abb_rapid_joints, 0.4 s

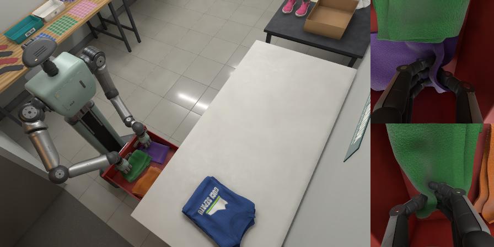R joints 54 32 -100 94 -58 -29 149, 379 -124 707, -2 6 -100, 100 -7 -3, 8, tips 0 -16 144, 23 2 145, 0 10 146, -23 4 145. L joints -9 0 -22 97 19 -89 3, 374 96 707, -3 -5 -100, -100 0 3, 11, tips 0 17 144, 23 -4 145, 0 -12 146, -23 -4 144. Torso joints 814. Base. Camera 1263 -291 2266, -40 37 -84, 82 56 -14
T_ROB_R: MoveAbsJ [53.6,31.8,-100.0,93.6,-58.1,-29.1,149.0], vmax, fine, tool0;
T_ROB_R: g_MoveTo 8.1;
T_ROB_R: Set_thumb [0.0,-16.3,143.6];
T_ROB_R: Set_index [23.0,1.6,145.0];
T_ROB_R: Set_middle [0.0,9.5,146.3];
T_ROB_R: Set_ring [-23.0,4.1,144.6];
T_ROB_L: MoveAbsJ [-9.3,-0.5,-22.3,97.0,18.7,-88.8,3.2], vmax, fine, tool0;
T_ROB_L: g_MoveTo 10.9;
T_ROB_L: Set_thumb [0.0,16.9,143.8];
T_ROB_L: Set_index [23.0,-3.9,144.5];
T_ROB_L: Set_middle [0.0,-11.7,145.6];
T_ROB_L: Set_ring [-23.0,-4.0,144.5];
Set_torso [814.2];
Set_base [0.0,0.0,0.0];

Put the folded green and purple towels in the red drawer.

T_ROB_R: MoveAbsJ [54.0,31.5,-101.3,93.3,-57.4,-28.5,149.3], vmax, fine, tool0;
T_ROB_R: g_MoveTo 0.5;
T_ROB_R: Set_thumb [0.0,3.4,133.6];
T_ROB_R: Set_index [23.0,-7.0,141.0];
T_ROB_R: Set_middle [0.0,-3.8,141.0];
T_ROB_R: Set_ring [-23.0,-4.2,140.8];
T_ROB_L: MoveAbsJ [-9.4,-0.7,-21.9,96.3,18.5,-88.9,2.9], vmax, fine, tool0;
T_ROB_L: g_MoveTo 0.0;
T_ROB_L: Set_thumb [0.0,-3.4,134.2];
T_ROB_L: Set_index [23.0,3.0,141.3];
T_ROB_L: Set_middle [0.0,0.9,140.9];
T_ROB_L: Set_ring [-23.0,3.2,141.2];
Set_base [0.0,0.1,0.0];
